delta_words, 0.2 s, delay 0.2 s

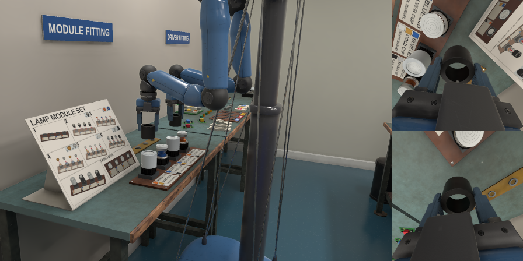R -88 364 1631, 0 100 1, -73 0 -69, 58. L -187 353 1362, -1 100 0, -100 -1 -4, 58. Base. Camera 1314, 1 25 97, 100 -4 0

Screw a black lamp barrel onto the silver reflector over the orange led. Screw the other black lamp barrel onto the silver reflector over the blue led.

R right 29 up 8 near 69 ccw 43 close 12 L right 55 near 41 ccw 39 close 11 B500500500
